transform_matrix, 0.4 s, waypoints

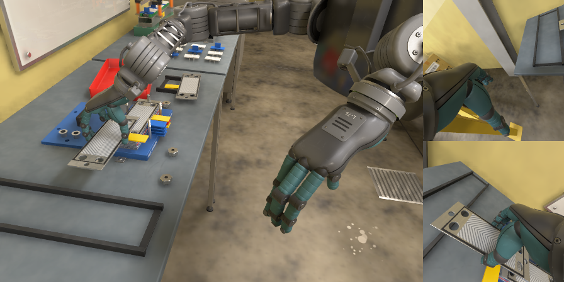R 646 -224 103, -1 -1 -100, 75 -66 0, 70, tips 15 4 124, 23 90 125, 6 90 125, -10 42 56. L 496 235 229, 0 0 -100, -100 0 0, 96, tips 15 12 123, 21 -106 124, 4 -106 125, -12 -107 122. Base. Camera 792 433 533, -46 -69 -56, -85 53 5
right matrix: 0.659 0.752 -0.006 0.646 0.752 -0.659 -0.009 -0.224 -0.011 0.002 -1.000 0.103; gripper: 0.070; thumb: 0.015 0.004 0.124; index: 0.023 0.090 0.125; middle: 0.006 0.090 0.125; ring: -0.010 0.042 0.056
left matrix: 0.000 -1.000 0.000 0.496 -1.000 0.000 0.001 0.235 -0.001 0.000 -1.000 0.229; gripper: 0.096; thumb: 0.015 0.012 0.123; index: 0.021 -0.106 0.124; middle: 0.004 -0.106 0.125; ring: -0.012 -0.107 0.122
base: 0.000 0.000 0.000

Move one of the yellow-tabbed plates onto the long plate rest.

right matrix: 0.658 0.753 0.000 0.728 0.753 -0.658 -0.009 -0.132 -0.007 0.006 -1.000 0.094; gripper: 0.056; thumb: 0.016 0.030 0.122; index: 0.023 0.077 0.126; middle: 0.006 0.078 0.124
left matrix: 0.000 -1.000 0.000 0.496 -1.000 0.000 0.000 0.235 0.000 0.000 -1.000 0.229
